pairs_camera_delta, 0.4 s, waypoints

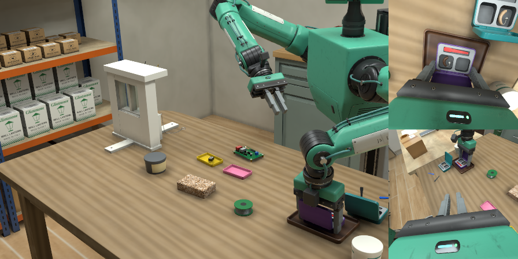R 259 -60 1441, 33 81 -49, -93 19 -31, 16. L 308 224 1177, 15 86 49, 73 24 -64, 85. Camera 695, -5 -92 -38

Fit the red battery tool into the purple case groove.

R: position x=+1 y=+0 z=+0 rotation rx=-0.1 ry=-0.5 rz=-0.1 | L: position x=+0 y=+4 z=+2 rotation rx=+0.4 ry=+0.5 rz=+0.1 grip=-15
